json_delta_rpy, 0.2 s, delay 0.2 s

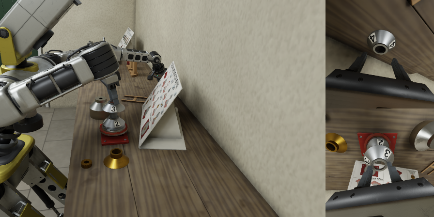R 310 166 164, 21 9 -97, -42 91 -1, 42. L 564 625 64, 37 25 -90, -55 83 0, 71. Base. Camera 423 -793 561, 8 91 -41, 100 -6 6

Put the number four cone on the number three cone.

{"right": {"position": {"x": -0.7, "y": -0.9, "z": -9.0}, "grip": 0.30}, "left": {"position": {"x": 0.4, "y": -0.8, "z": -10.3}}}
